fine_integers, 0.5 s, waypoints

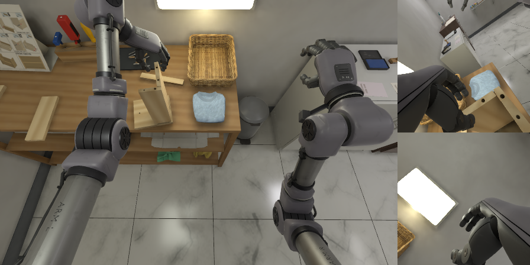R 581 -294 1170, 74 -4 -67, 67 9 73, 45, tips 15 17 124, 23 77 126, 5 77 125, -14 78 122, -34 78 110. L 678 153 1065, 0 0 -100, -19 98 0, 36, tips 15 -21 124, 23 -72 125, 5 -73 125, -13 -73 122, -34 -73 109. Base. Head 0 66. Camera 220 0 1528, 41 0 -91, 0 -100 0
58141,-29361,116990,16409,17711,6866,4524,1496,1664,12402,2321,7714,12553,500,7661,12520,-1350,7752,12180,-3449,7768,10959,67763,15309,106485,-3012,31252,6,3577,1459,-2150,12400,2273,-7201,12544,500,-7252,12505,-1309,-7295,12178,-3361,-7347,10942,0,0,0,-1,11499

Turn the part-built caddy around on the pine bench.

58142,-29360,116994,16408,17709,6865,4558,1494,1699,12413,2333,7637,12556,500,7627,12476,-1387,7754,12178,-3437,7812,10967,67763,15259,100813,-3006,31248,1,3618,1465,-2117,12405,2249,-7221,12547,500,-7178,12456,-1353,-7282,12179,-3328,-7368,10958,7,13,0,-9,11499
